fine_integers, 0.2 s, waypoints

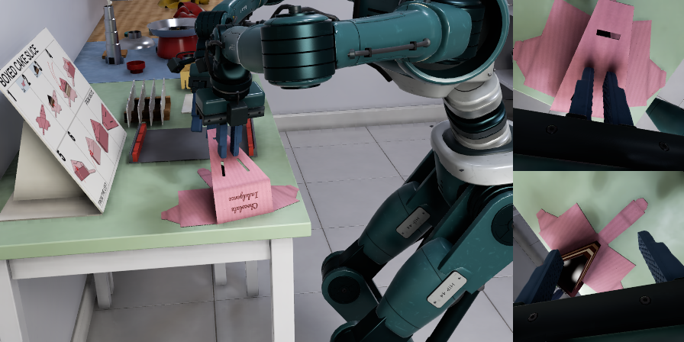R 450 -26 98, 11 46 -88, -21 -85 -48, 84. L 397 103 105, 10 -23 -97, -92 -38 0, 12. Base. Camera 321 1264 555, 2 -92 -39, -100 -1 -4
45025,-2556,9796,-26291,3138,-833,8442,39694,10280,10478,24803,-16620,3152,1237,0,0,0

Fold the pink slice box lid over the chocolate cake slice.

45018,-1556,11296,-24871,-1502,-971,8414,39652,10296,10390,24807,-16621,3149,1237,-92,-58,-4
